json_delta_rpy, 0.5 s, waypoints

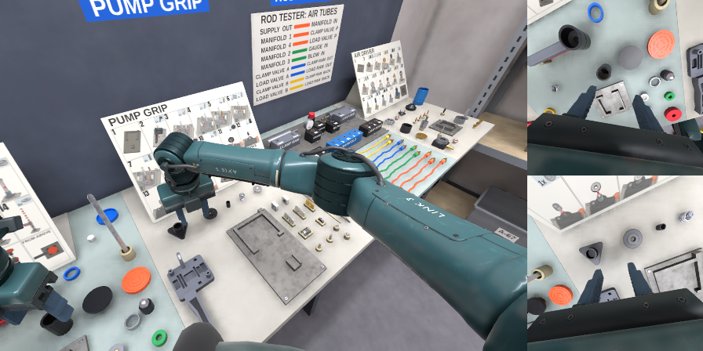R 530 58 74, 12 2 -99, 27 -96 1, 44. L 343 301 111, 1 0 -100, -17 -99 0, 66. Base. Camera 112 -20 538, 74 -18 -65, -23 -97 0

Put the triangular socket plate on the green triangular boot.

{"right": {"position": {"x": 25.2, "y": 43.3, "z": -20.6}, "rotation": {"roll": 0.4, "pitch": -1.3, "yaw": 0.6}}, "left": {"position": {"x": -0.1, "y": 0.0, "z": 0.0}, "rotation": {"roll": -0.1, "pitch": 0.0, "yaw": 0.0}}, "base": {"forward": -0.1, "left": 0.2, "turn_left": 0.0}}
